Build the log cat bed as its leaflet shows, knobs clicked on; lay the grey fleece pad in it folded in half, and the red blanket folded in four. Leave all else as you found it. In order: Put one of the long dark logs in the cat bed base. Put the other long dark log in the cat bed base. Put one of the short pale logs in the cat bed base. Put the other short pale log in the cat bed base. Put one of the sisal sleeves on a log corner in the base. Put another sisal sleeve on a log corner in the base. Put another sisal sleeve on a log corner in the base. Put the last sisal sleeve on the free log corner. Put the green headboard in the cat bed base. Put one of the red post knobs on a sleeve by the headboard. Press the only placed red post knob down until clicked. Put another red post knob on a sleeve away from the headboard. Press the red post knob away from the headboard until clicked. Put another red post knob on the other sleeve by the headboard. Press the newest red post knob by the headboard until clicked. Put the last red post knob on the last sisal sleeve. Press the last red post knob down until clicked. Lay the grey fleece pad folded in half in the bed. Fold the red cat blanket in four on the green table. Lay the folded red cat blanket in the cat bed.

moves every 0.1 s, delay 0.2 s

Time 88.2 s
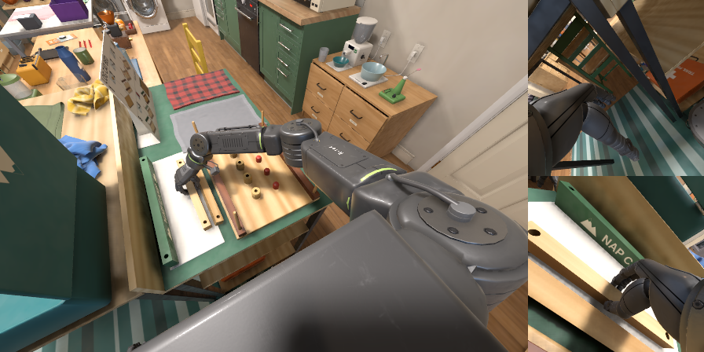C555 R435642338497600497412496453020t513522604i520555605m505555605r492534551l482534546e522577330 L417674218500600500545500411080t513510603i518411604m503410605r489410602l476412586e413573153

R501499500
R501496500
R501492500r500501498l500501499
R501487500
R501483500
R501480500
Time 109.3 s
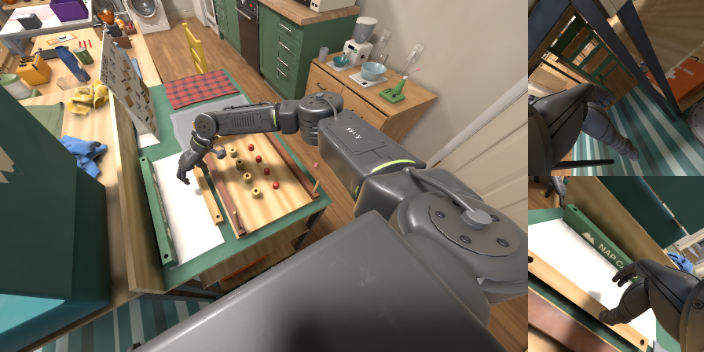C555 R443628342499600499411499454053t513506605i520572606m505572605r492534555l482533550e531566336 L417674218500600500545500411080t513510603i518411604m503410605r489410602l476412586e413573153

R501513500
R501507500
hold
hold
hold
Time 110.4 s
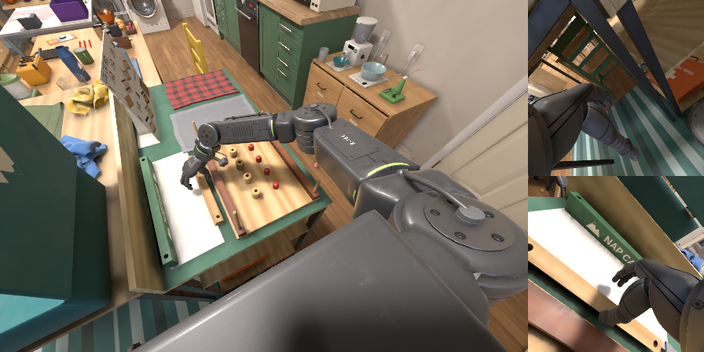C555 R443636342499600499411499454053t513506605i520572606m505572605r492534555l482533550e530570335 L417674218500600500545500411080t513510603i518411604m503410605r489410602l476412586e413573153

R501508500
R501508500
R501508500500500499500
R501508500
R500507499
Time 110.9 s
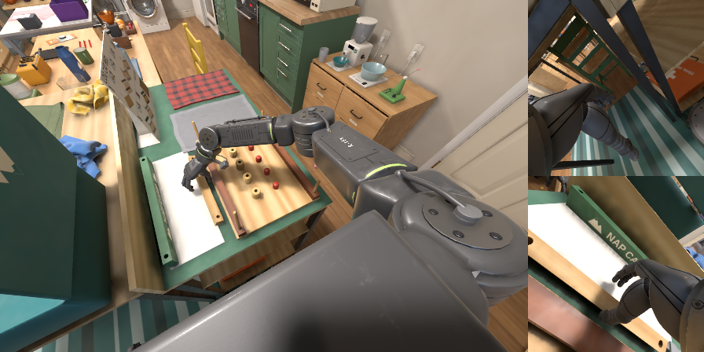C555 R443639342499600500411500454053t513506605i520572606m505572605r492534555l482533550e529572334 L417674218500600500545500411080t513510603i518411604m503410605r489410602l476412586e413573153

R500507499
R499505499
R498503499
R498502498e497495501
R497501498
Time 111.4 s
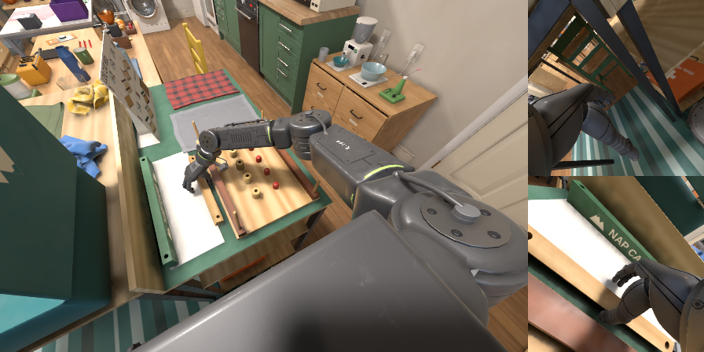C555 R442642342500600500411500454053t513506605i520572606m506572605r492534555l482533550e528574333 L417674218500600500545500411080t513510603i518411604m503410605r489410602l476412586e413573153

R497500498
R497500497
R497500497
R497501497
R497501498t500501500
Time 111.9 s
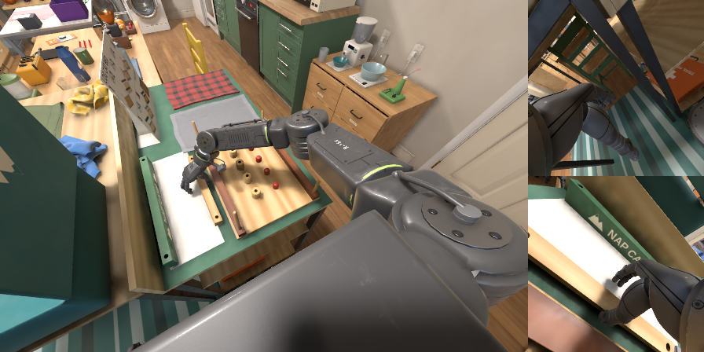C555 R441642341500600500411500454053t513506605i520572606m505572605r492534555l482533550e526573333 L417674218500600500545500411080t513510603i518411604m503410605r489410602l476412586e413573153

R497501498
hold
R499500499
hold
hold
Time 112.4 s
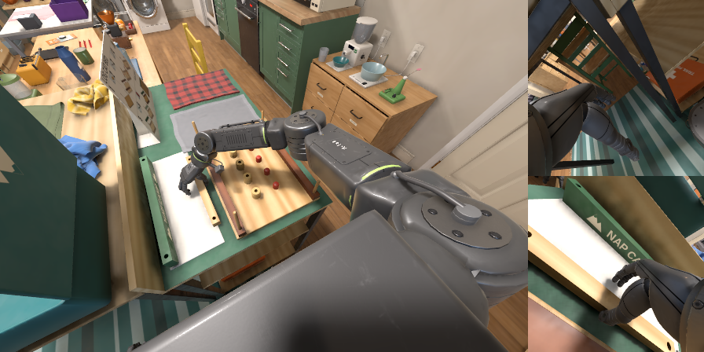C555 R439642340500600500411500454053t513506605i520572606m505572605r492534555l482533550e525573332 L417674218500600500545500411080t513510603i518411604m503410605r489410602l476412586e413573153

hold
R502501500500500501500t500502500m500498500
Rt500507500i500494500m500492500
R503501500500500502500t500510500i500490500m500495500
R502500501499500502500t500504500i500490500m500495500
R502500501499500502500t500497500i500495500m500495500
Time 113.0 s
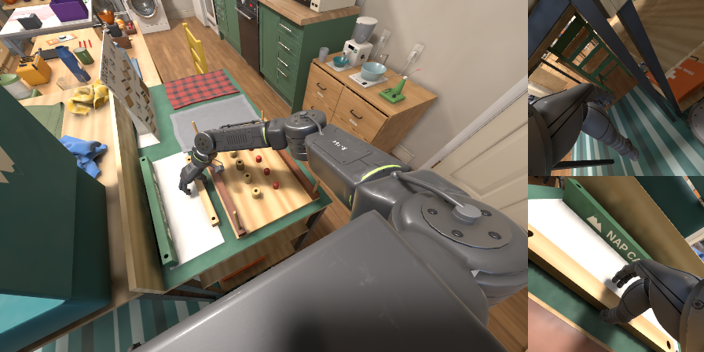C555 R439642340500600500411500454045t513510605i520569606m505567606r492534555l482533550e525574332 L417674218500600500545500411080t513510603i518411604m503410605r489410602l476412586e413573153

R502500501499500502500t500504499i500497499m500496499
Rt501517497i499493498m500492498r500500498l500500498
R503500500499500502500t500504500i500500499m500499500r499500500l499500500
Rt501507499i500497499m500496499r500500499l500500499
Rt500495501i501503501m500502501r500500501l500500501
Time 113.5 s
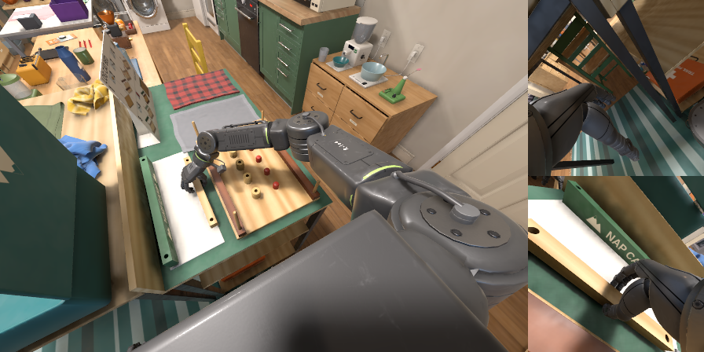C555 R440642341497600499411497454025t513521603i519558605m505559604r492534555l482533549e526574332 L417674218500600500545500411080t513510603i518411604m503410605r489410602l476412586e413573153

hold
hold
Rt500504500i500495500m500495500
Rm500495500
Rt500505500i500494500m500495500
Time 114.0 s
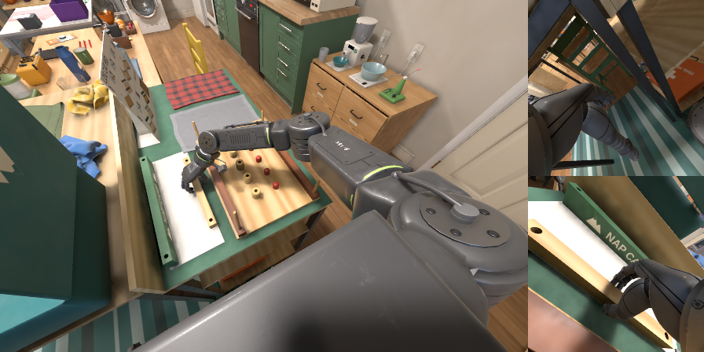C555 R440642341496600498411496454031t513517604i520561605m505561605r492534555l482533550e527575333 L417674218500600500545500411080t513510603i518411604m503410605r489410602l476412586e413573153

Rt500499500i500495500m500499500
Rt501512497i499494498m500494498r500500499l500500499
Rt502526491i498489496m499488495r500500497l501500498
Rt504537483i497484493m499484492
Rt504534484l501500498
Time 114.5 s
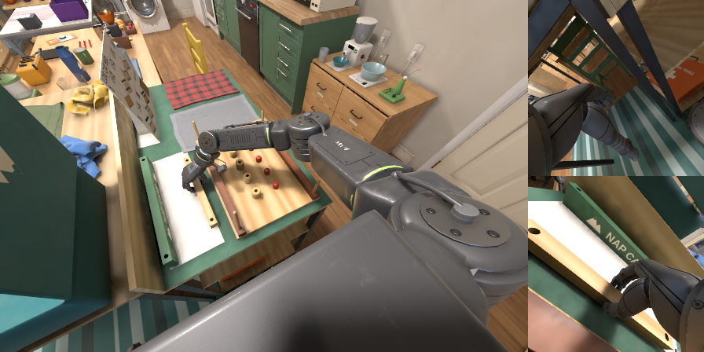C555 R440642341496600498411496454022t513521604i520555605m506556605r492534555l482533550e527575333 L417674218500600500545500411080t513510603i518411604m503410605r489410602l476412586e413573153

Rt504534484i498482493m499483492r500500498l501500498
Rr500500498
Rr500500498l500500498
hold
Rr500500498l500500498
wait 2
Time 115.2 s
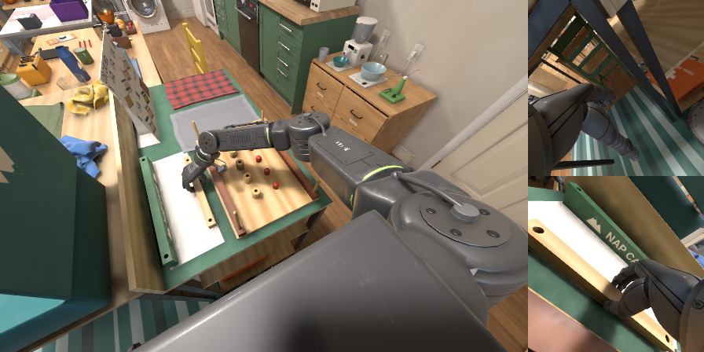C555 R440642340496600498411496454020t513523604i519555605m505555605r492534550l482533545e527575332 L417674218500600500545500411080t513510603i518411604m503410605r489410602l476412586e413573153

R501498500r500501498l500501499 L501498500
R501492500e500488502 L501492500e497488500
R501485500e500480502 L501485500e497480500
R501477500e500473501 L501478499e498473500
R501471500e501469502 L501473499e497468500
R501467500r499501499l500501499e502467503 L501469499e495465500
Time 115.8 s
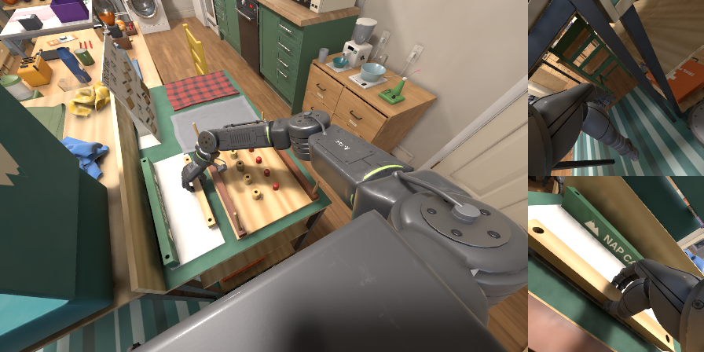C555 R440641340496600498411496454020t513523604i519555605m505555605r492534548l482534544e527575333 L417674218500600500545500411080t513510603i518411604m503410605r489410602l476412586e413574152

R501469500e502469502 L501470500e495466500
R501472500e501470502 L501472500e496468500
R501476500e500472501 L501476500e498471500
R501476500e500472501 L501476500e498471500
R501475499e501472501 L501476500e498471500
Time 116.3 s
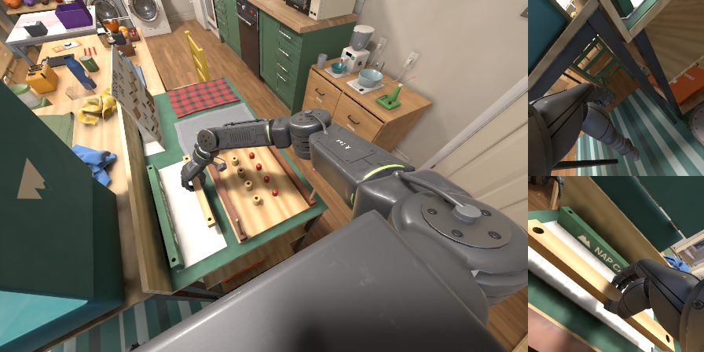C555 R440640341496600498412496454020t513523604i519555605m505555605r491535547l482535543e527574333 L417672218500600500545500411080t513510603i518411604m503410605r489410602l476412586e412573152

R501475499e501472501 L501476499e498471500
R501475500e501472501 L501476499e497471500
R501475500e501472501 L501476499e497471500
R501475500e501472501 L501476500e497471500
R501476500e501473501 L501476500e498472500
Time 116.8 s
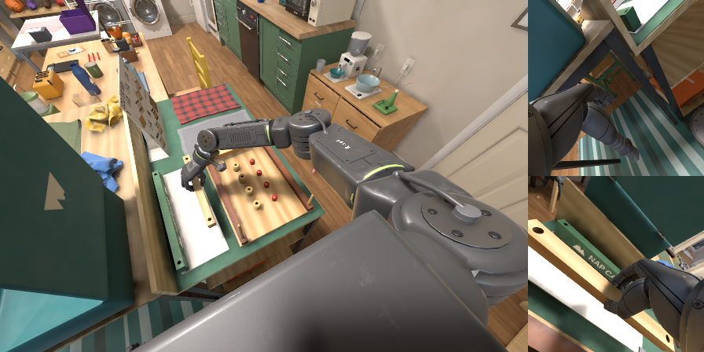C555 R440640341496600498411496454020t513523604i519555605m505555605r491535547l482535543e527574333 L417672218500600500545500411080t513510603i518411604m503410605r489410602l476412586e412573152

R502477500e501474501 L501478500e498473500
R502477499e501474501 L501477499e497472500
R502477499e501473501 L501478499e497473501
R501477500e500473500 L501478499e498473500
R501481500e499475499 L501482500e500476501
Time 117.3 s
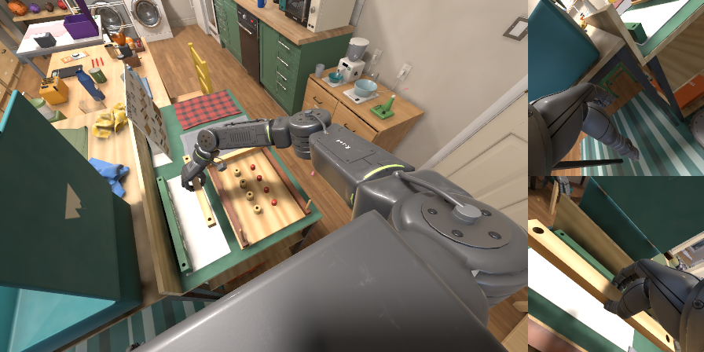C555 R440640340496600498411496454020t513523604i519555605m505555605r491535547l482535543e527574333 L417672218500600500545500411080t513510603i518411604m503410605r489410602l476412586e412573152

R501487500t503534484m500483493r500501500e499481499 L501487500e500482501
hold
R501498499
hold
hold
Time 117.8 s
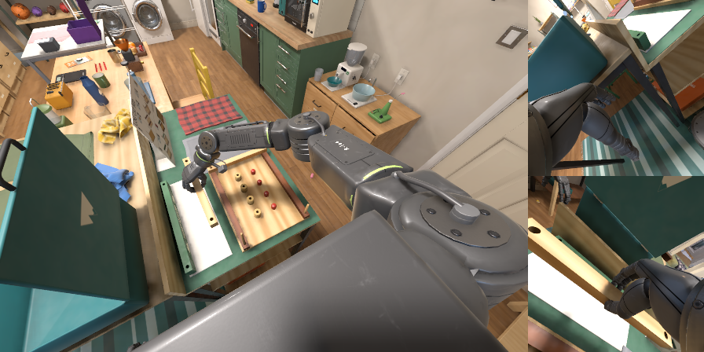C555 R440642341496600498411496454020t512523604i520555605m506556605r491536547l482535543e527574333 L417674218500600500545500411080t513510603i518411604m503410605r489410602l476412586e413574153

hold
R503499500501501500500
R505499500501502500500
R508500500500504500500
R510500500500506500500
